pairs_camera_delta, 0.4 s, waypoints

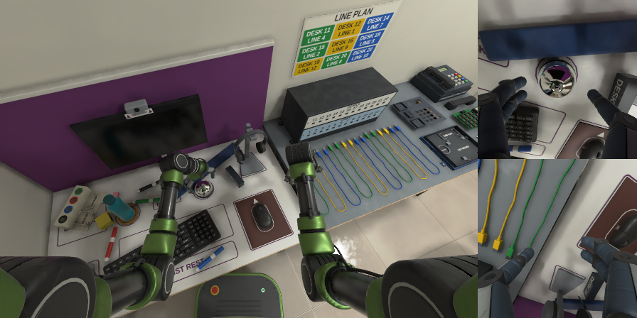R 236 59 919, 1 54 84, -59 68 -43, 72, tips 0 -45 145, 12 44 147, -12 44 147. L -162 103 961, 0 54 84, 82 -48 31, 94, tips 0 56 145, 12 -55 147, -12 -55 146. Base. Head 0 57. Camera 1689, 0 -54 -84

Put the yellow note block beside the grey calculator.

R: position x=+0 y=+0 z=+0 grip=+1 thumb thumb_x=+0 thumb_y=-1 thumb_z=+0 index index_x=+0 index_y=+0 index_z=+0 middle middle_x=+0 middle_y=+0 middle_z=+0 | L: position x=+0 y=-6 z=-9 rotation rx=-0.2 ry=+0.0 rz=+0.0 grip=+1 thumb thumb_x=+0 thumb_y=+0 thumb_z=+0 index index_x=+0 index_y=-1 index_z=+0 middle middle_x=+0 middle_y=-1 middle_z=+0 | base forward=+0 left=+0 turn_left=+0.0 | head pan=+0.1 tilt=+0.0
